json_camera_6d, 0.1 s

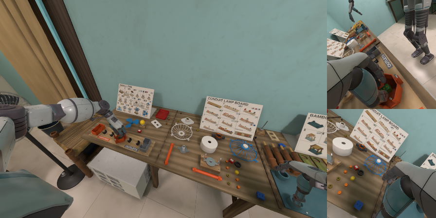R 556 335 490, -2 84 54, 34 -50 80, 119, tips 21 -14 152, 30 130 154, 6 130 154. L -354 202 880, 0 79 61, -91 -24 33, 20, tips 22 -38 152, 33 -78 154, 10 -77 154. Base. Camera 1552, 0 -80 -60
{"right": {"position": [0.556, 0.335, 0.490], "rotation": [-0.941, -0.198, 0.274, 0.338, -0.502, 0.796], "gripper": 0.119, "thumb": [0.021, -0.014, 0.152], "index": [0.030, 0.130, 0.154], "middle": [0.006, 0.130, 0.154]}, "left": {"position": [-0.354, 0.202, 0.880], "rotation": [-0.407, 0.557, -0.724, -0.913, -0.245, 0.326], "gripper": 0.020, "thumb": [0.022, -0.038, 0.152], "index": [0.033, -0.078, 0.154], "middle": [0.010, -0.077, 0.154]}, "base": [0.000, 0.000, 0.000]}

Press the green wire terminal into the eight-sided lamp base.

{"right": {"position": [0.556, 0.335, 0.490], "rotation": [-0.941, -0.198, 0.274, 0.337, -0.501, 0.797], "gripper": 0.119, "thumb": [0.021, -0.014, 0.152], "index": [0.030, 0.130, 0.154], "middle": [0.006, 0.130, 0.155]}, "left": {"position": [-0.355, 0.199, 0.879], "rotation": [-0.407, 0.556, -0.725, -0.914, -0.245, 0.325], "gripper": 0.020, "thumb": [0.021, -0.038, 0.153], "index": [0.033, -0.077, 0.154], "middle": [0.010, -0.079, 0.154]}, "base": [0.000, 0.000, 0.000]}
